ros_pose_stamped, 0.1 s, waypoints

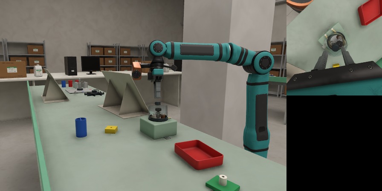R 638 -100 1075, 8 24 -97, 30 92 25, 45. Camera 1079 773 1248, -38 -91 -17, -92 39 0
pose: {position: {x: 0.6379, y: -0.1004, z: 1.0748}, orientation: {x: 0.156, y: 0.980, z: 0.123, w: 0.020}}
gripper: {position: 0.0448}

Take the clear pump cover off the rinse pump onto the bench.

pose: {position: {x: 0.6388, y: -0.0939, z: 1.0650}, orientation: {x: 0.155, y: 0.980, z: 0.121, w: 0.022}}
